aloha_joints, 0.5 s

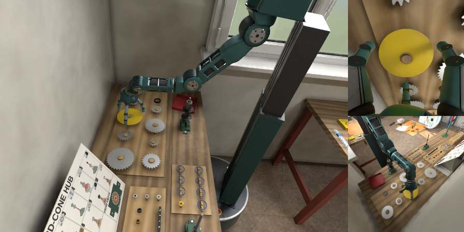R joints -20 33 55 -27 -57 -135, 591 147 58, -1 0 -100, -96 27 1, 147, tips 0 -82 153, 71 41 153, -71 41 153. Torso joints 728. Base. Camera 98 999 914, 20 -73 -66, -93 -35 11
[-0.358, 0.575, 0.956, -0.467, -0.996, -2.365, 1.00, 0.000, -0.082, 0.153, 0.071, 0.041, 0.153, -0.071, 0.041, 0.153, 0.728, 0.000, 0.000, 0.000]

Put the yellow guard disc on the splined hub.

[-0.358, 0.583, 0.891, -0.485, -0.943, -2.331, 1.00, 0.000, -0.082, 0.153, 0.071, 0.041, 0.153, -0.071, 0.041, 0.153, 0.728, 0.000, 0.000, 0.000]
